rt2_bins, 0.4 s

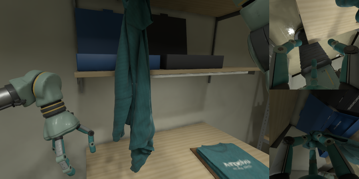R 551 -219 820, 99 0 -17, -17 -1 -99, 6, tips 0 -17 143, 8 -3 147, -7 -2 146. L 489 9 310, -20 -28 -94, 35 -92 20, 81, tips 0 51 147, 41 -23 147, -41 -24 147. Base. Head -21 12. Camera 113 -34 598, 91 -35 -21, -36 -93 0

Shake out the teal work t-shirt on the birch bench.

0 117 127 128 128 128 128 183 128 128 128 128 128 128 128 128 128 126 119 118 106 155 158 137 128 126 128 127 129 128 129 129 128 128 128 128 128 128
